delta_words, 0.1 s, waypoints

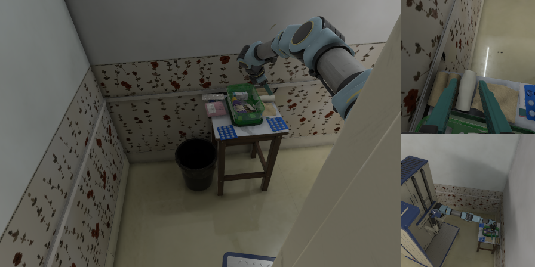R 294 623 939, 51 81 28, 21 20 -96, 38. Camera 1185, -3 69 72, 100 4 0

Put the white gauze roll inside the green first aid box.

R right 1 down 7 away 1 tipaway 0
